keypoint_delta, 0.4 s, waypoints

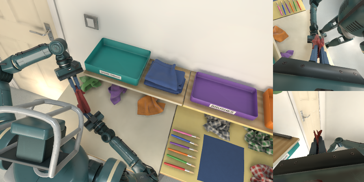R -239 948 571, -74 -21 64, -67 14 -73, 4. L -230 741 556, 30 86 -41, -81 0 -58, 8. Base. Camera 1167, 5 80 60, 100 -7 0

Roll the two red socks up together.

R501501501495495494502503504 L498502501503501502496501497 B500500500
